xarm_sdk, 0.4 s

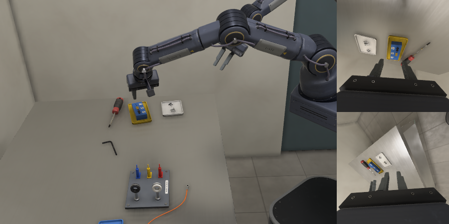R 397 339 184, 24 50 -83, -83 -34 -44, 21. L 503 641 125, 47 -22 -86, 39 92 -2, 52. Camera -668 1364 847, 70 -50 -51, -61 -79 -6
right.set_servo_cartesian([397.0, 339.3, 184.3, -152.1, 19.7, -57.5])
right.set_gripper_position(160)
left.set_servo_cartesian([502.7, 641.3, 125.3, -178.8, 31.2, 157.5])
left.set_gripper_position(399)

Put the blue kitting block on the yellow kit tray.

finish()
